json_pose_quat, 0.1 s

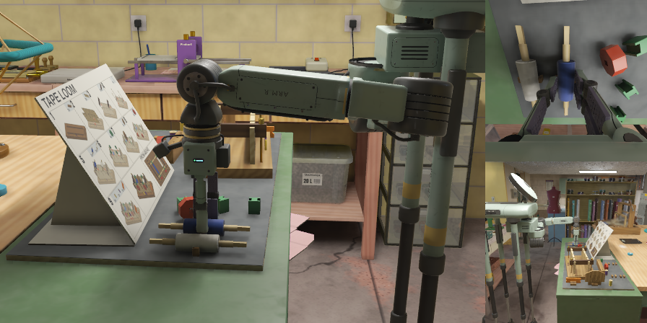R 564 357 905, 0 0 -100, 0 -100 0, 29. Base. Camera 400 1306 1306, 9 -95 -29, -100 -10 0
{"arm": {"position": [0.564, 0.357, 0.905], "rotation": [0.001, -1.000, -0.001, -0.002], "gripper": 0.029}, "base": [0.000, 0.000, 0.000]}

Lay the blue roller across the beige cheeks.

{"arm": {"position": [0.564, 0.357, 0.903], "rotation": [0.000, -1.000, -0.001, -0.001], "gripper": 0.021}}
